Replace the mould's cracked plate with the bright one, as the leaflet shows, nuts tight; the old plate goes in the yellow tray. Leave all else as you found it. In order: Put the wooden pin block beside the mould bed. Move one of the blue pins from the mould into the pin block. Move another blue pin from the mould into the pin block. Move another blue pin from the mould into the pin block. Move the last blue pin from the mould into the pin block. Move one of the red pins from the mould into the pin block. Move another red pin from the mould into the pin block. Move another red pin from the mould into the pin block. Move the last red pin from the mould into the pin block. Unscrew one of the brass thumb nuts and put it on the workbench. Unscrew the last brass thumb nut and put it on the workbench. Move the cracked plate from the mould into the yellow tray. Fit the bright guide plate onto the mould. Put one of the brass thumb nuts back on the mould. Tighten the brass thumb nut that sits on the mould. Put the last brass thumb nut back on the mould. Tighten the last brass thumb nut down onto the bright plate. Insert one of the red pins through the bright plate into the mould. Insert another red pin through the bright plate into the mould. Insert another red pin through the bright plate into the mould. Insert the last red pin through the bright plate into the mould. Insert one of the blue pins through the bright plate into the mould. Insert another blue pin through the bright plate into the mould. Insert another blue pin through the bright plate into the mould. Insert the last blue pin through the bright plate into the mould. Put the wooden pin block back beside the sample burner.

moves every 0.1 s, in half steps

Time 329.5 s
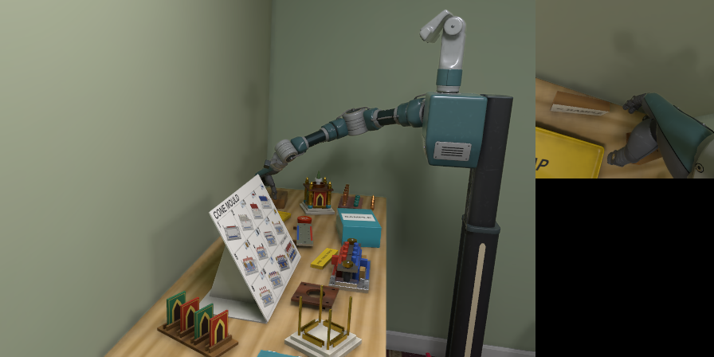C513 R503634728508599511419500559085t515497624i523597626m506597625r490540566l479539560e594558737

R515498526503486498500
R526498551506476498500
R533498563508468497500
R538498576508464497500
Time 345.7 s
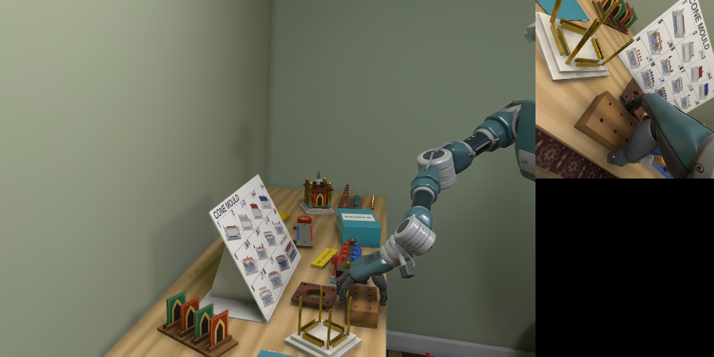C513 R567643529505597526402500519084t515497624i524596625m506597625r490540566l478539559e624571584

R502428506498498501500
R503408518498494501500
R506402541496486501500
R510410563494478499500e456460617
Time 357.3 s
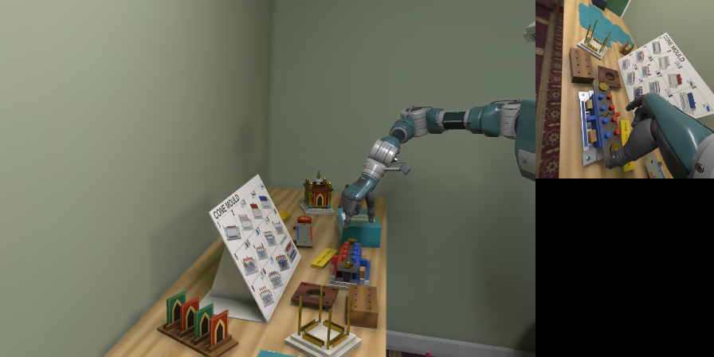C513 R574615596500600500420500440062t515493624i515595625m506544574r490540566l478539559e636549680

R501516502t500512500i500488500
R501544502t500510500i500489500
R500558503500498500500t500511500i500488500
R501552502t500511500i500488500
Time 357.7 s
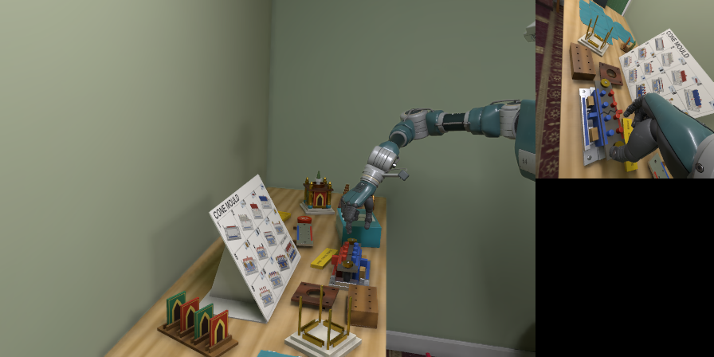C513 R574622596500600500421500439039t515507625i515579626m506544574r490540566l478539559e636552679

R501536502t500510500i500488500
R504516499t500509500i500494500
Rt500509500i500494500
Rt500510500i500496500
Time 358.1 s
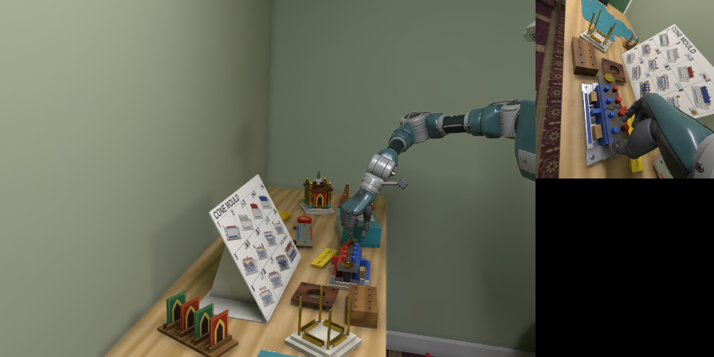C513 R574627597500600500421500439022t515520625i515569626m506544574r490540566l478539559e636554678

R502500499t500502499i500495499
Rt501510498i502487497m500500498r500500498l501500499
R502502499t500504500i500499500m500499500r500499500l501500500
R502510499t500505499i500497499r500500499
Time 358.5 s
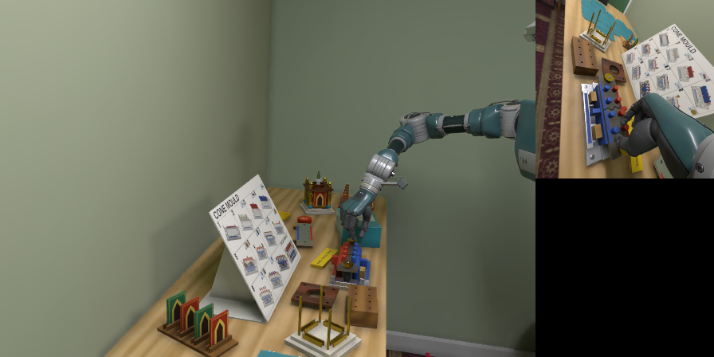C513 R573627597500600500421500439008t516529624i516559624m506544573r490540565l479539559e636554678

R502520499t499498501i498506501m500500501r500500501l500500501
R502526499t499499501i499504501
R502526499t500500501i500501501
R503520498t500506500i500496500
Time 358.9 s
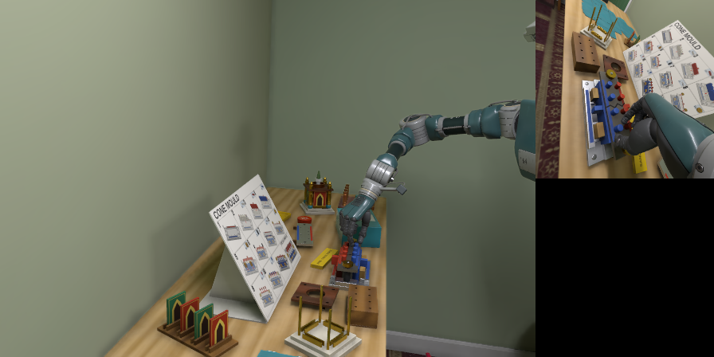C513 R573632597500600500421500439011t515528625i515564625m506544574r490540566l479539560e636557678

R503510498t500507500
Rt500502500i500499500
Rt501506499i501495499m500500499r500500499l500500499
Rt500508498i501493498m500500497r500500497l501500497
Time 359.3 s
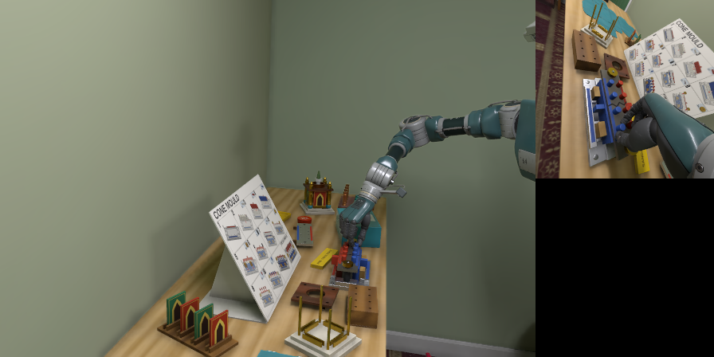C513 R573634597500600500421500439004t515533625i516560625m506544574r490540566l479539559e636557677

Ri501493498
Rt500507498i501493498m500500497r500500497l501501497
Rm500500497r500500497l501500497
R502500496m500500497r500500497l500500498
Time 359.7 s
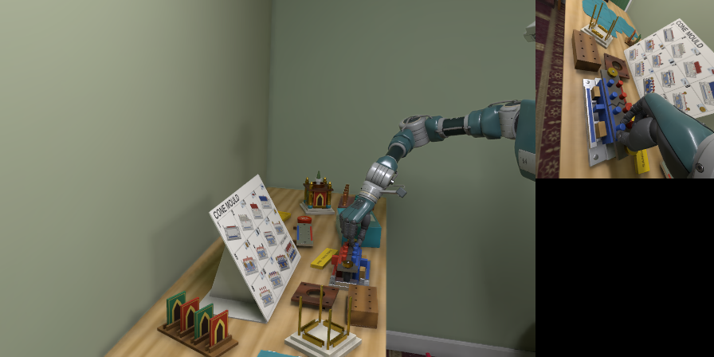C513 R573634597500600500421500439002t515535624i516559625m506544570r490540562l479539555e636557677

Rt501506498m500500497r500500497l500500498
R502500496
Rm500500497r500501498l500501499
hold
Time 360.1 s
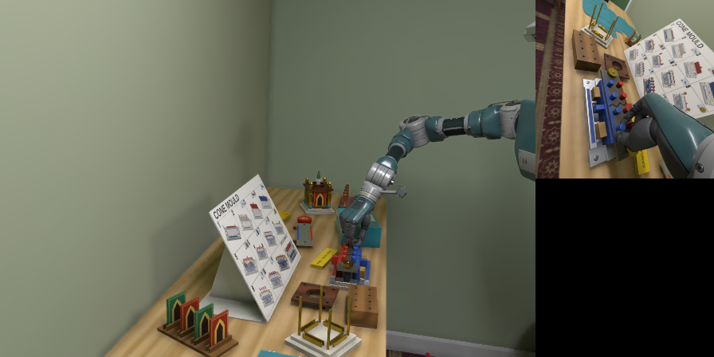C513 R573634596500600500421500439002t515534624i516559625m506544566r490541559l479540553e636558677

hold
R503484498t501507498m500501499r500501499l500501499
R502464496
R502440486
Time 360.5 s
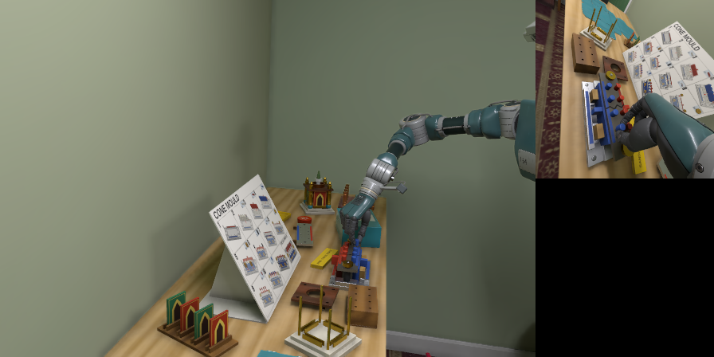C513 R573629596500600500421500439002t515534624i516559625m506545565r490542558l478541552e636556678

R504430472
R501448439501502502500
R499478407500504500500
R502498390500504500500
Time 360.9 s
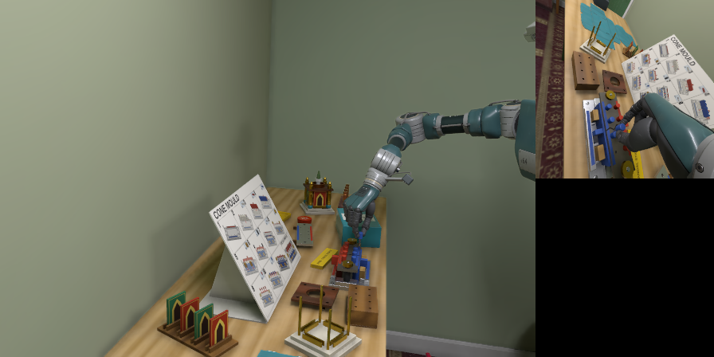C513 R573621582500600500420500441002t515534624i516559625m506545565r490542558l478541552e630554672

R500500389500504500500
R502500390
R503498392500504500500
R503498392501504502500
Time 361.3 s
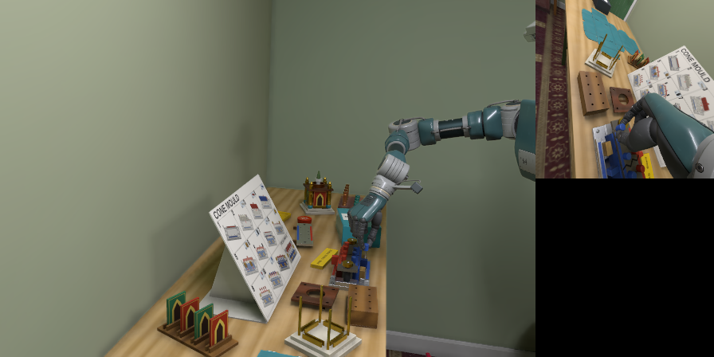C513 R573621560500600500418500443002t515534624i516559625m506545565r490542558l478541552e620558655

R503500392501504502500
R501504403
R502508420500502500500
R502522450
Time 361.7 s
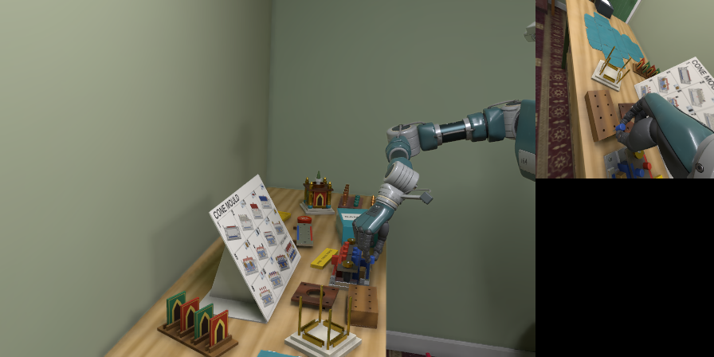C513 R573622541501600501417501444002t515534624i516559625m506545565r490542558l478541552e614560637

R503536478
R502536496
R502526499
R502516499
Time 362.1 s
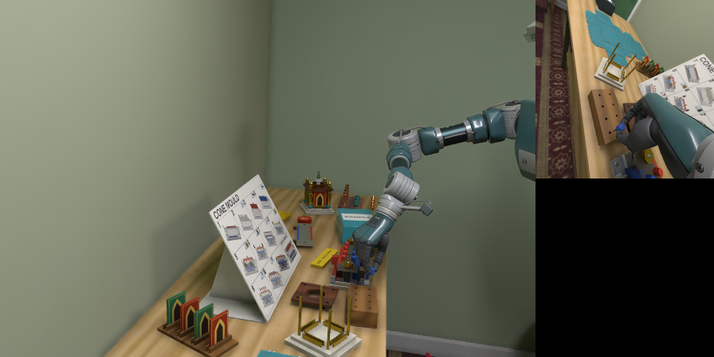C513 R573629540500600500417500444002t515534624i516559625m506545565r490542558l478541552e615564633

R503510498
hold
R502502499
hold
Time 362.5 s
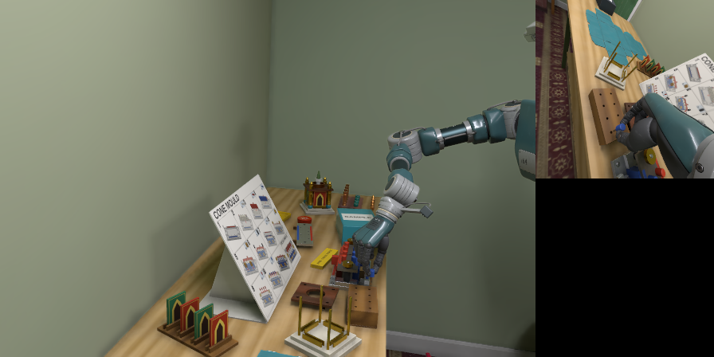C513 R573630540500600500417500444002t515534624i516559625m506545565r490542558l478541552e615565633

hold
R504506499
R504514499
R503514500
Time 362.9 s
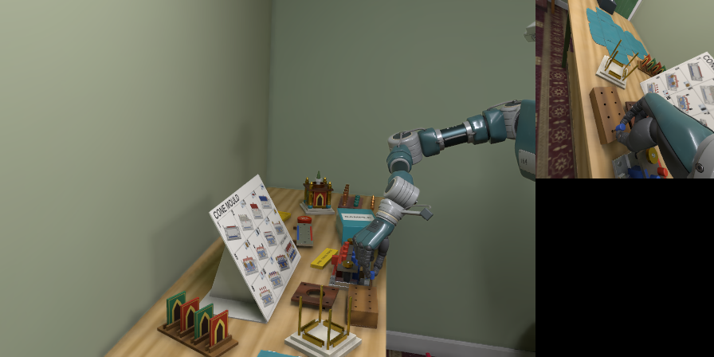C513 R574632540500600500417500444002t515534624i516559625m506545565r490542558l478541552e615566633

R499508498
R499504498
hold
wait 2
R502500499
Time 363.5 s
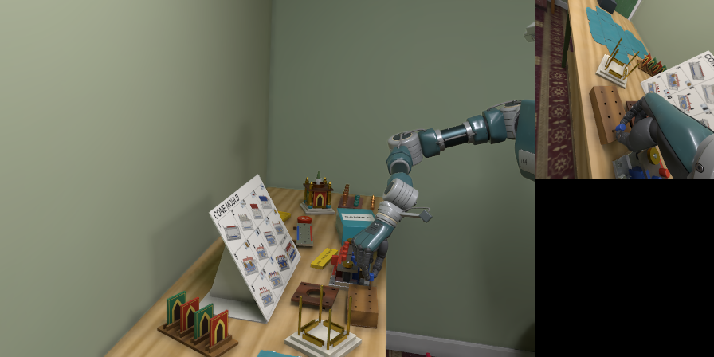C513 R573633540500600500417500444002t515534624i516559625m506545565r490542558l478541552e615566633

R499504498
R497508500
R499510498
R502512499
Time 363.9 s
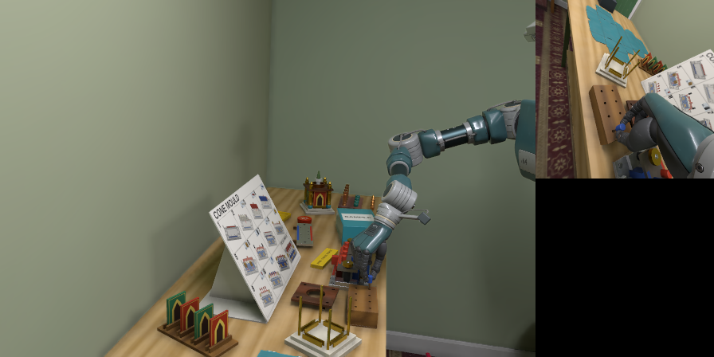C513 R572635540500600500417500444002t515534624i516559625m506545565r490542558l478541552e616567633

R504512499
R504512499
R502512499
R502512499
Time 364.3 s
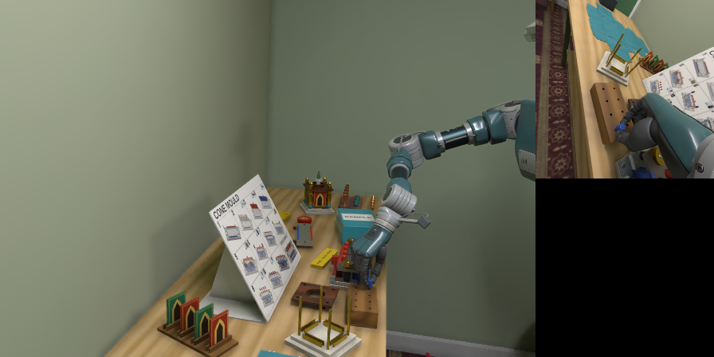C513 R573637540500600500417500444002t515534624i516559625m506545565r490542558l478541552e616568632

R503510498
R503508498t500503499i500497499
R502506499t501500500i500499500
R502504499t500499500i500501500
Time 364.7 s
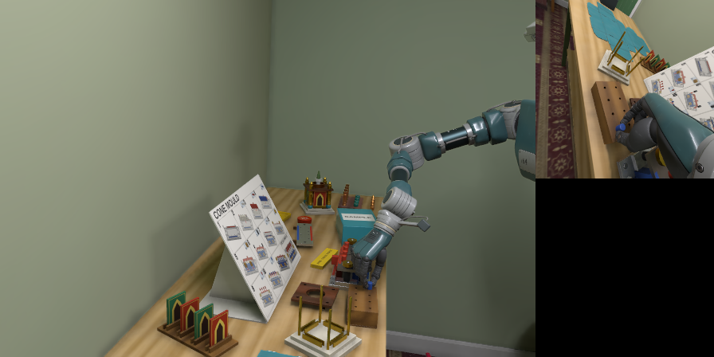C513 R573639540500600500417500444004t515533624i516559625m506545565r490542558l478541552e616569632

Rt500499500i500502500
Rt500498500i500502500
R503500500t500497500i500503500
Rt500496500i500503500m500500501r500500501l500500501
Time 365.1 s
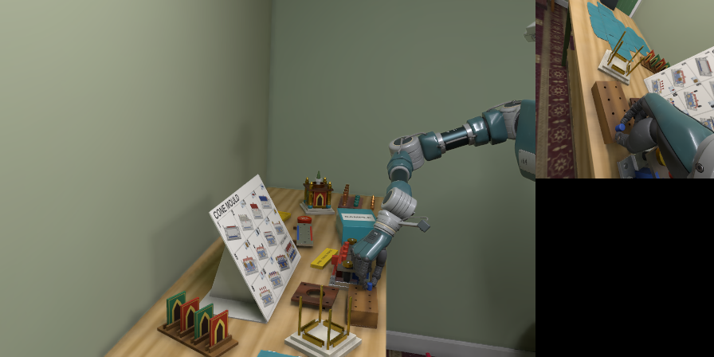C513 R573639540500600500417500444008t515531624i516562625m506545565r490542558l478541552e616569632

R502500499m500499505r500498503l500500503
Ri499502500m500500504r500497504
R503492498m500499506r500499505l500500503
R502478499m500499504l501498503
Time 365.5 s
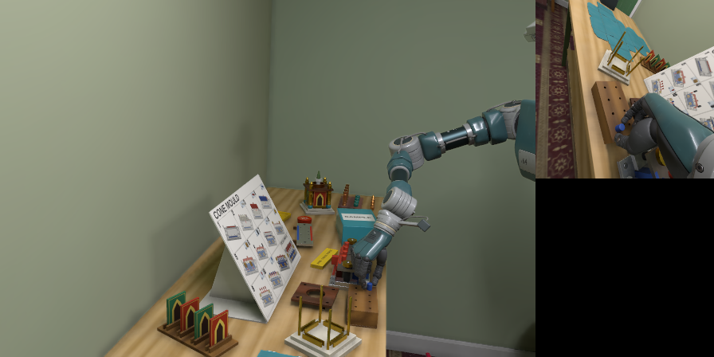C513 R573638540500600500417500444011t515529624i515565625m507544571r490539563l478541556e616569632

R500458507m500499504r500501504l501499503
R500440520r500500502l500500502
R501444544l500500502
R500466573500498500500r500500501
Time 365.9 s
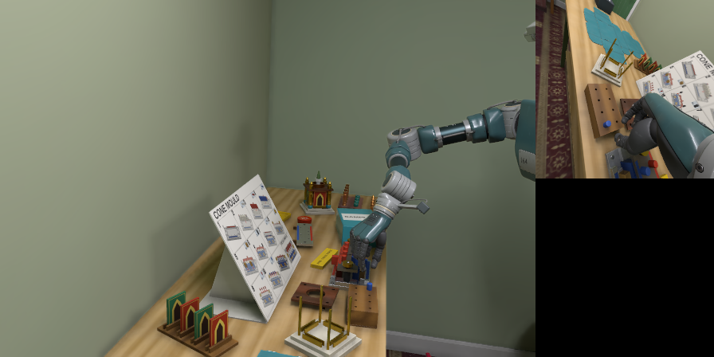C513 R572628547500600500417500444011t515528624i515565625m507543573r491540565l479540559e616563638

R500490596500496500500l500499501
R499498601500496500500
R499500601500496500500
R500500598500496500500
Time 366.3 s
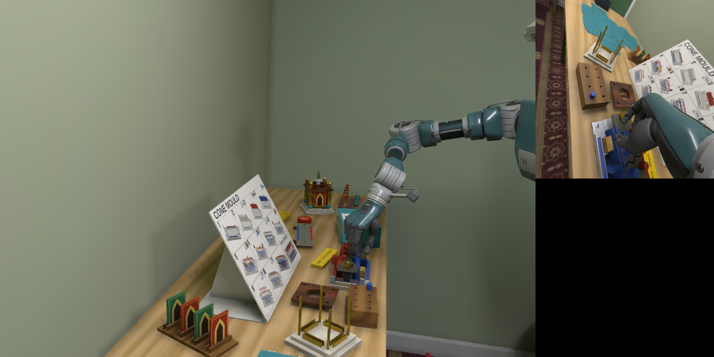C513 R572627568499600500419500442011t515528624i515565625m507543574r491540566l478539560e621560656

R499500594500496500500
R500498586500496500500
R501498570
R502500549502498499500
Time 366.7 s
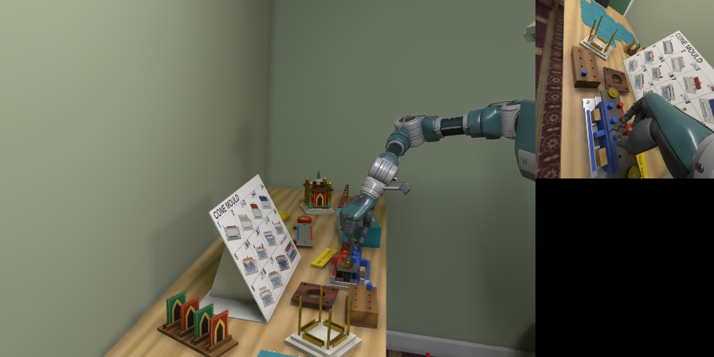C513 R571627585499600500420499440011t515528624i515565625m507543574r491540566l478539560e629557670

R502500526
R500500510
R500500500500500500500
hold
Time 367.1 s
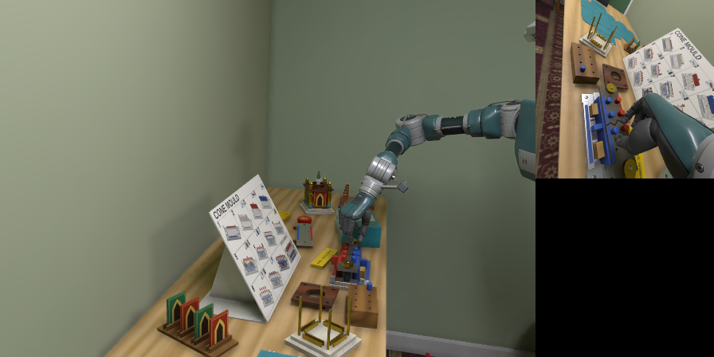C513 R571627588500600500420500439011t515528624i515565625m507543574r491540566l478539560e630556672

R503498498
R503504498
R504514499
R504522499
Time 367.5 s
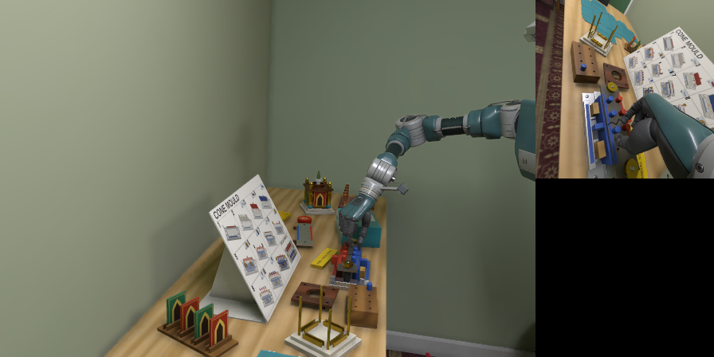C513 R571629588500600500420500439011t515528624i515565625m507543574r491540566l478539560e631556672

R503526498
R503522498t500505500i501496500
R503516498
R502506499t499505500i500496500
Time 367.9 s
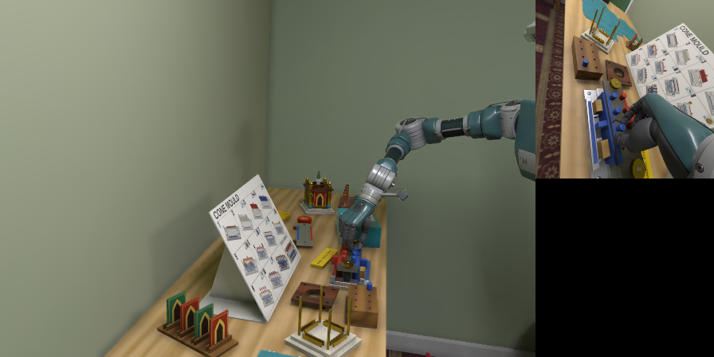C513 R572633588500600500420500439005t515533624i516562625m507543574r491540566l478539560e631559671

Rt500501500i500499500
Rt500505498i500494498m500500499r500501498l501500499
Rt501507498i501493498m500500497r500500497l501500497
hold
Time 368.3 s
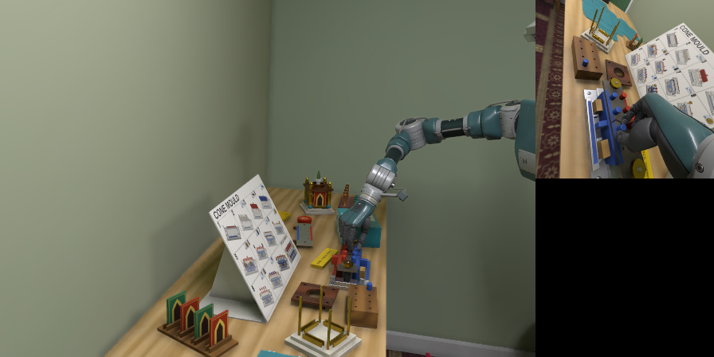C513 R571633588500600500420500439002t515534624i516559625m507543572r491540564l479539558e631559671

R503490498m500500497r500500497l500500497
R503476498m500500497r500500497
R501454492m500500497l500500498
R501434484m500500497r499500497l500501498
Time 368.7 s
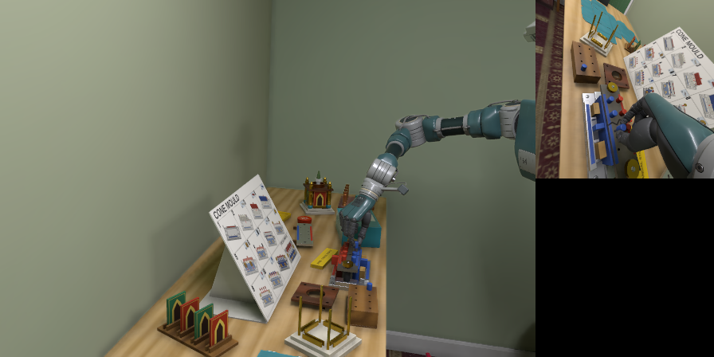C513 R571627587500600500420500439002t515534624i516559625m507543568r491540561l479539555e631557672

R502438456
R502464423500502500500m500500497r500501498l500501498e462486454
R504490396500504500500e451506426
R502498390
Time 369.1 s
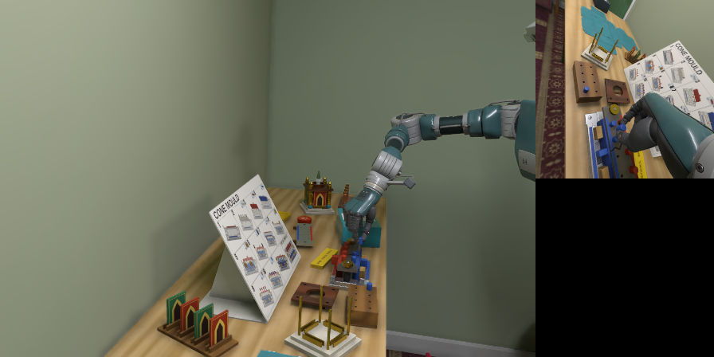C513 R572621571500600500419500441002t515535624i516559625m507544565r490541558l478540553e624554663

R502500390500504500500m500501499r499501499l500501499
R503498392500504500500
R502498390500504500500
R502498390
